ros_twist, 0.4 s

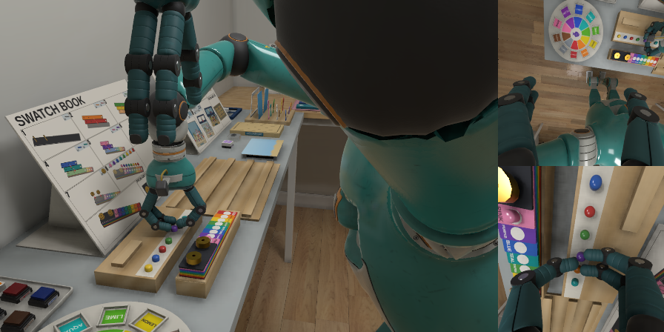R 477 -33 41, 0 0 -100, 99 13 0, 4, tips 0 -12 129, 12 12 131, -12 6 129. L 375 250 346, 0 0 -100, 0 -100 0, 126, tips 0 75 145, 12 -74 147, -12 -74 147. Base. Camera 266 624 431, 9 -93 -36, -99 -10 0

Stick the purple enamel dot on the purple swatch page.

right_twist: {linear: {x: 0.000, y: 0.000, z: 0.006}, angular: {x: 0.00, y: 0.00, z: 0.00}}
right_gripper: {position: 0.000}
right_thumb: {thumb_x: 0.000, thumb_y: 0.000, thumb_z: 0.000}
right_index: {index_x: 0.000, index_y: 0.000, index_z: 0.000}
right_middle: {middle_x: 0.000, middle_y: 0.000, middle_z: 0.000}
left_twist: {linear: {x: 0.000, y: 0.000, z: 0.000}, angular: {x: 0.00, y: 0.00, z: 0.00}}
left_gripper: {position: 0.126}
left_thumb: {thumb_x: 0.000, thumb_y: 0.000, thumb_z: 0.000}
left_index: {index_x: 0.000, index_y: 0.000, index_z: 0.000}
left_middle: {middle_x: 0.000, middle_y: 0.000, middle_z: 0.000}
cmd_vel: {linear: {x: 0.000, y: 0.000}, angular: {z: 0.000}}
